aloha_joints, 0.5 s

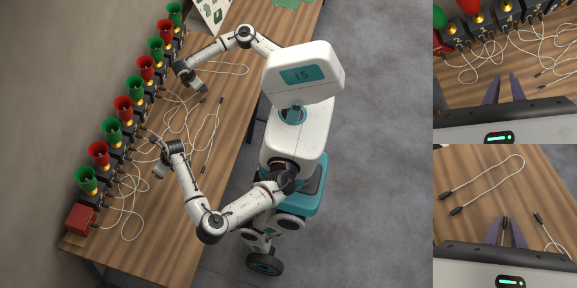R joints 92 28 -112 71 93 -98 167, 490 -294 23, -27 -39 -88, -82 58 0, 27. L joints 120 56 -111 111 97 -76 39, 486 249 179, 27 -6 -96, -24 -97 0, 27. Torso joints 357. Base. Camera 103 968 1804, 12 -48 -87, -96 -29 3
[2.100, 0.983, -1.942, 1.943, 1.688, -1.324, 0.680, 0.21, 1.613, 0.482, -1.955, 1.241, 1.617, -1.717, 2.921, 0.21, 0.357, 0.000, 0.000, 0.000]

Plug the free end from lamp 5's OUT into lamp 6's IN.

[2.102, 0.983, -1.941, 1.942, 1.690, -1.326, 0.680, 0.21, 1.596, 0.482, -1.944, 1.235, 1.604, -1.716, 2.921, 0.00, 0.356, 0.000, 0.000, 0.000]
